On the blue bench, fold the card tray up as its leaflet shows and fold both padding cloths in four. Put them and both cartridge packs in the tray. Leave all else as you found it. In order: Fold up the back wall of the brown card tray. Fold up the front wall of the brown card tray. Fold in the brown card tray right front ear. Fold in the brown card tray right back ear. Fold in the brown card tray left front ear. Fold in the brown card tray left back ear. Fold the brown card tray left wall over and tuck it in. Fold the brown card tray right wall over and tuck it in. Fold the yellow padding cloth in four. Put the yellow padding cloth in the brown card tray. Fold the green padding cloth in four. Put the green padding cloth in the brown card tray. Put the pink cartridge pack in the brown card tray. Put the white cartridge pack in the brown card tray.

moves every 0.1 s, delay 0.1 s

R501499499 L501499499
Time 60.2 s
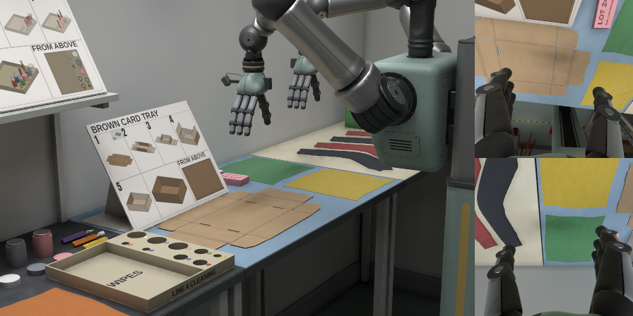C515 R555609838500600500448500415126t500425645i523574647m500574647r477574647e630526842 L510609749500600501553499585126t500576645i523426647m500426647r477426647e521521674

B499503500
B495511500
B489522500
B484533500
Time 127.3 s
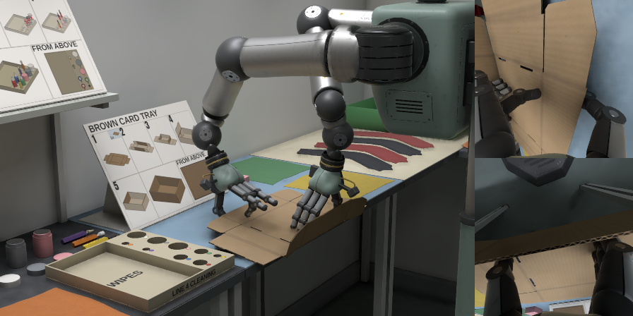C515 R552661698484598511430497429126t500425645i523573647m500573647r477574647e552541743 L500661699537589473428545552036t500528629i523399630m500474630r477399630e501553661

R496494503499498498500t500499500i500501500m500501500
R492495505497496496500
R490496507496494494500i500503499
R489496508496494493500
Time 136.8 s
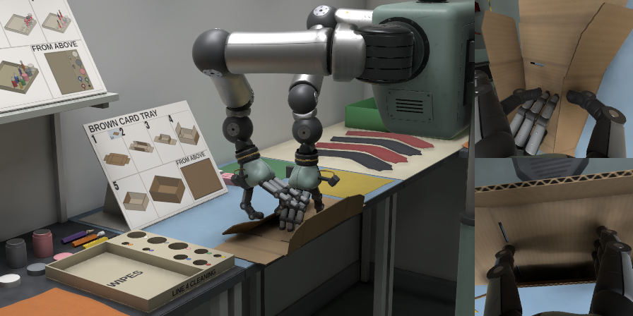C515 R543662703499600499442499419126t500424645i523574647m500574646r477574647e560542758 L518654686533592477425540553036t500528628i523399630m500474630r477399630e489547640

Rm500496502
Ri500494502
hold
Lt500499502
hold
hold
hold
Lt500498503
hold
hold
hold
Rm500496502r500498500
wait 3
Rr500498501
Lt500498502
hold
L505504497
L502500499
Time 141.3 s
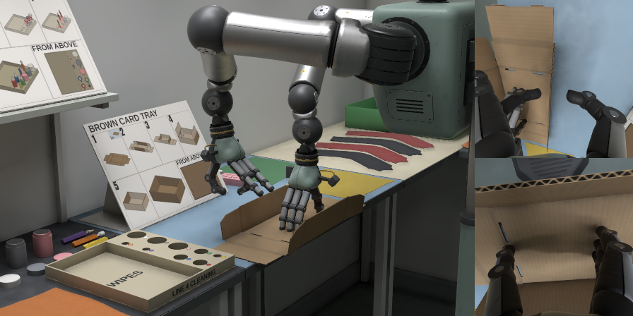C515 R543662703499600499442499419126t500424645i523574646m500574647r477574646e560542758 L495641690514599490420517557036t500528629i523399630m500474630r477399630e487535632

hold
hold
Rr500498501 Lt500503504i500501500m500497504r500501500
Rm500497501 Lt500514512i500508506m500485512r500508506
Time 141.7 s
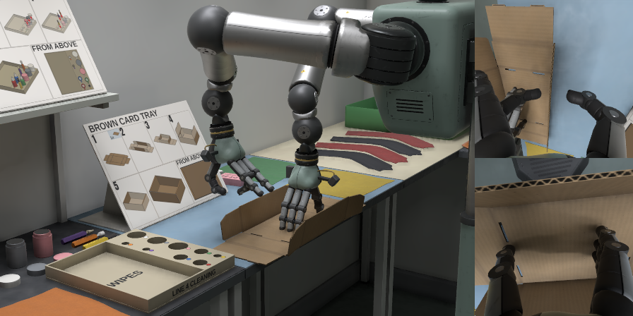C515 R543662703500600499442499419126t500424645i523574647m500574647r477574646e560542758 L495641690514599490420517557036t500528629i523399630m500474630r477399630e487535632

Ri500495501 Lt500532518i500514510m500468517r500514510
Lt500540513i500518511m500459512r500518511
Lt500533505i500512507m500472505r500512507
Rt500507502 Lt500521499
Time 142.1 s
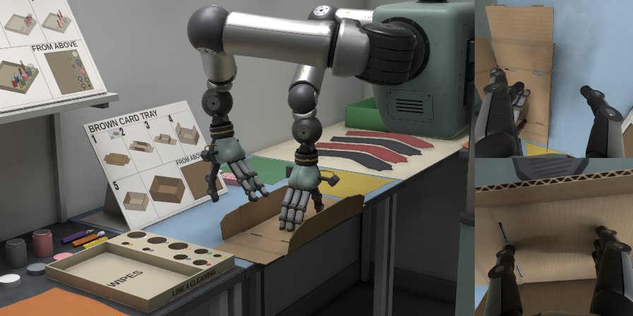C515 R543662703500600499442499419126t500424645i523574647m500574647r477574646e560542758 L495641690514599490420517557107t500561647i523419645m500436648r477419645e487535632

Rm500497501 Lt500510498m500494499
hold
hold
Rr500498502 L498500498499506500500
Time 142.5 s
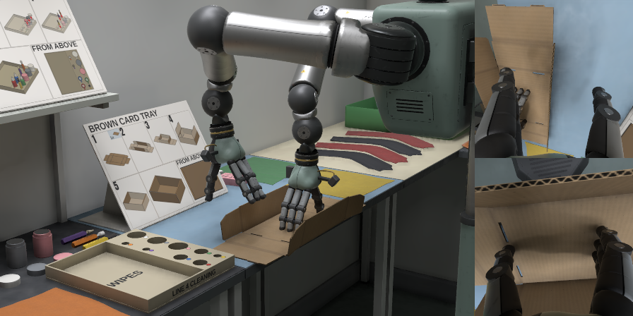C515 R543662703499600499442499419126t500424645i523574646m500574647r477574646e560542758 L495641690514599490420517557126t500576645i523426648m500427647r477426648e487535632

Ri500494502 L495499494499513500500i500495497r500495497
L494498493499517499500i500495497r500495497
Rt500507503r500498501 L494498493499518499500i500495497r500495497
L494499492498519500500i500495497r500495497
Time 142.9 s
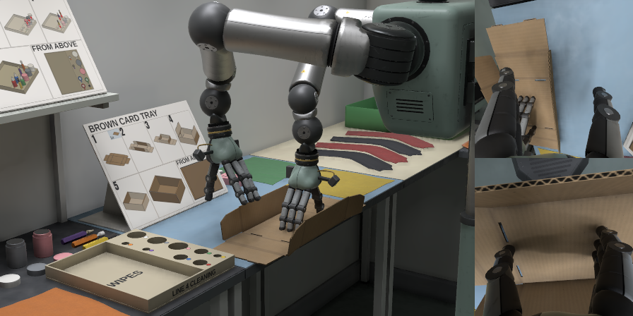C515 R543662703499600499442499419126t500424645i523574646m500574647r477574647e560542758 L493641688512598486433519572126t500576645i523426649m500426647r477426649e488533633

L494498492498518500500i500495497r500495497
L494498492499518500500i500495497r500495497
Ri500495502m500497501r500498500 L494499492499518500500i500495497r500495497
L494499492499518500500i500495497r500495497e504491506
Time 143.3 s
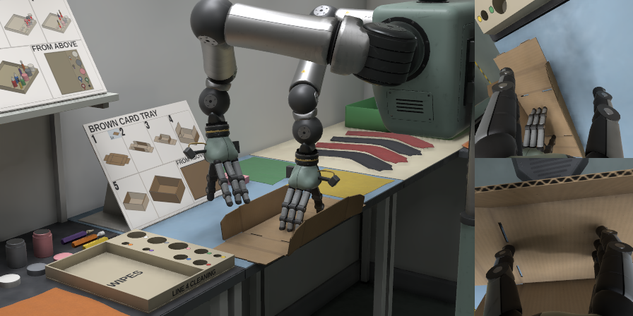C515 R543662703499600499441499419126t500424645i523574646m500574647r477574647e560542758 L490640684508598481456520587126t500576645i523427649m500426647r477427649e489530635

L493498493499518500500i500495497r500495497
L494498493498518500500i500495497r500495497
L494498492498518500500i500495497r500495497
L494498492499518499500i500495497r500495497
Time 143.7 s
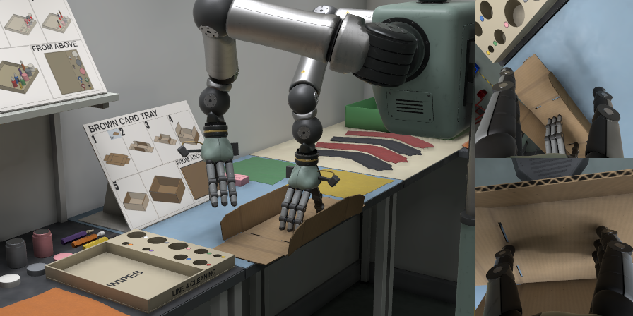C515 R543662703499600499442499419126t500424645i523574646m500574646r477574646e560542758 L486640681502597478481522596126t500576645i523427649m500426647r477427649e490527636

Rt500508504 L494499491499518499500i500495497r500495497
L494499492499518500500i500494496r500494496e499499497
Ri500495503 L494498492499518500500i500494496r500494496e497503494
L494498492498518500500i500494496r500494496
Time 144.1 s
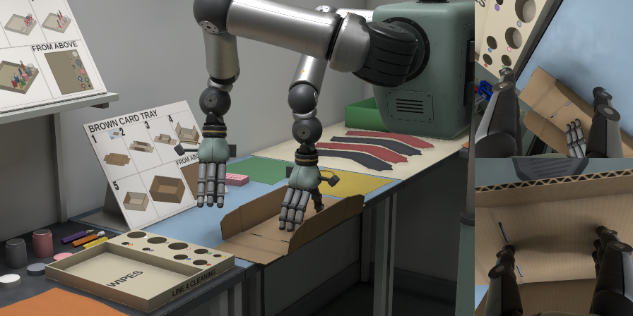C515 R543662703500600500442499419126t500424645i523574646m500574646r477574646e560542758 L483639677496597476509524597126t500576645i523427649m500426647r477427649e491524635

Rt500507503 L494499492498517500500i500495497r500495497
L494499492499517500500i500495497r500495497
Rt500507502 L493499491499518499500i500495497r500495497
Ri500495501 L493500492499519499500i500495497r500495497e498501493
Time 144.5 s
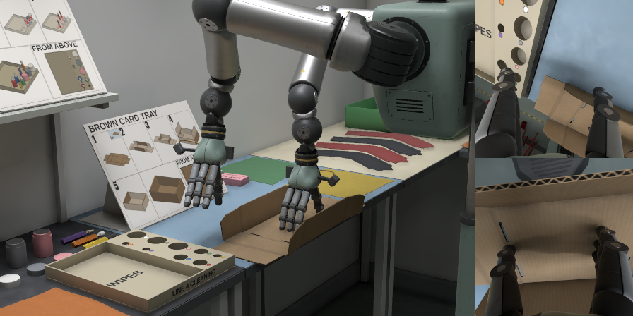C515 R543662703500600499442499419126t500425646i523574647m500574646r477574646e560542758 L480639673489597476535526590126t500576645i523427649m500426647r477427649e490523633

L495503493499518500500i500495497r500495497e496507492
L497508494499513500500i500495497r500495497e496509495
L498512496499507500500i500495497r500495497
L499518498i500495496r500495496e497516503
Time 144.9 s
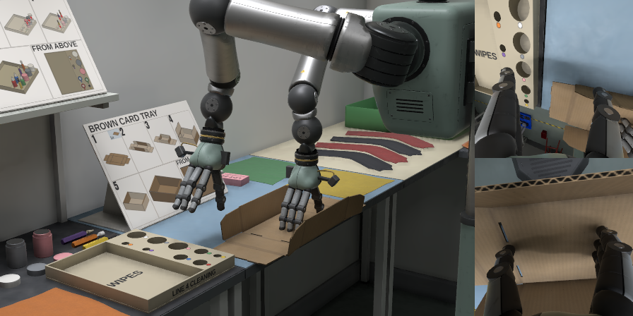C515 R543662703500600499441499419126t500424645i523574646m500574646r477574646e560542758 L478641670485596478555527579126t500576645i523427649m500426647r477427649e489524630

L501523499500501500500e495526501
L501526499e495528500
L501527499e497525502
Rr500497501 L501519500e498519501
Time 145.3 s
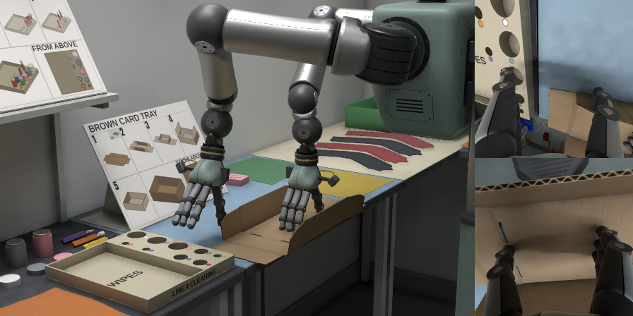C515 R543662703500600499441499419126t500424645i523574646m500574646r477574646e560542758 L478652670484596477556527578126t500576645i523427649m500426647r477427649e487534630

Rm500497502
hold
hold
hold
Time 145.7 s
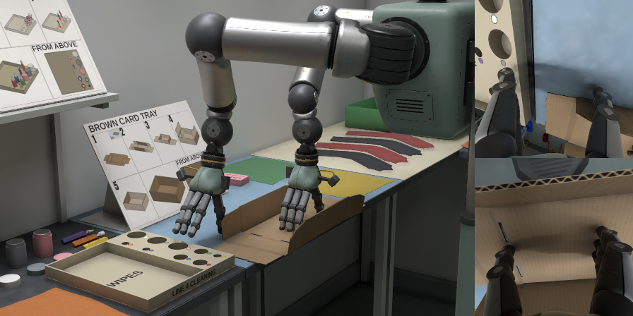C515 R543662703499600499441499419126t500424645i523574646m500574647r477574646e560542758 L478655670484596478556527578126t500576645i523427649m500426647r477427649e487538630

Rm500497501r500498502
hold
L500499501
Rt500507503r500497501
hold
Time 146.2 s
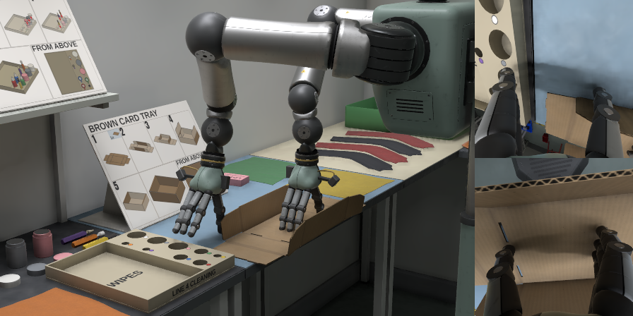C515 R543662703499600499441499419126t500424645i523574646m500574647r477574647e560542758 L478655670484596478556527578126t500576645i523427649m500426647r477427649e487538630

hold
L503499496
L506499491
L508498489
L509498490
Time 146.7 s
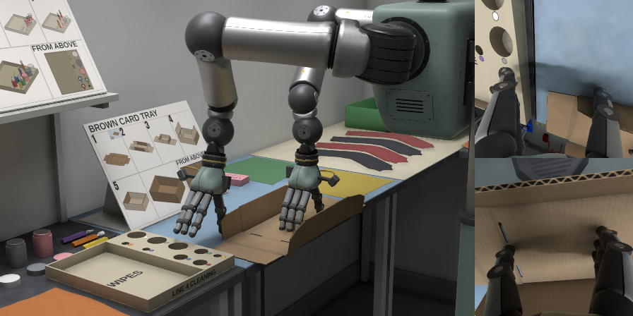C515 R543662703499600499441499419126t500424645i523574646m500574647r477574647e560542758 L479655668484596478556527578126t500576645i523427649m500426647r477427649e486538629

Ri500495502r500497500 L510498491
L511498492
Rm500497500 L511498493
L512498494t500499500
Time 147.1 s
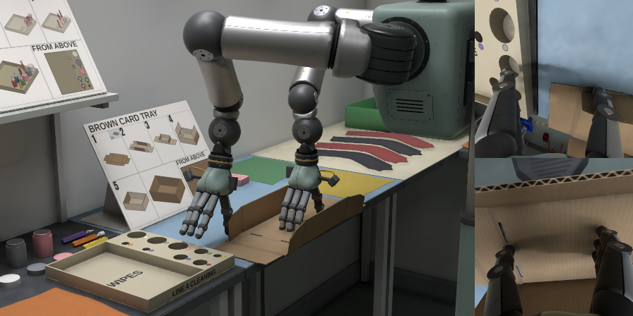C515 R543662703499600499441499419126t500424645i523574647m500574647r477574646e560542758 L483654664484596478556527578126t500576645i523427649m500426647r477427649e486537626

L512498495
L513498496
L513498498
L513498500
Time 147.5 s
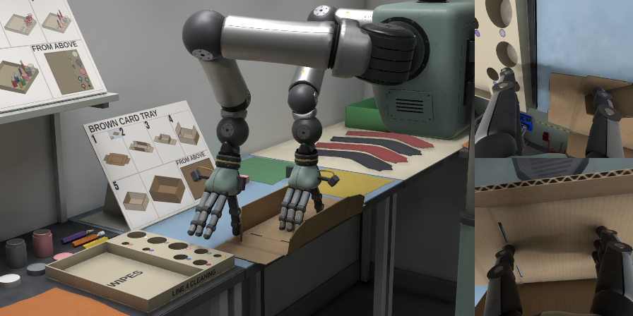C515 R543662703500600499441499419126t500424645i523574647m500574646r477574646e560542758 L488653662484596478556527579126t500575645i523427649m500426647r477427649e485537624

Rm500498502r500498502 L514498501t500501500
L514498502
L514499503
L513499504t500501499
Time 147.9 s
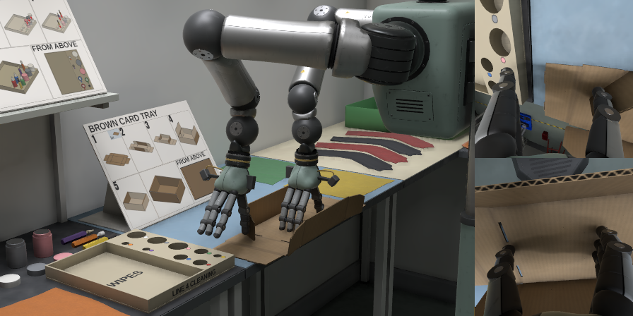C515 R543662703500600499441499419126t500424645i523574646m500574647r477574647e560542758 L493653662484596478556527578126t500575645i523427649m500426647r477427649e486537626

L512499506
Ri500495503 L511499507
L511499508t500502499
L510499509
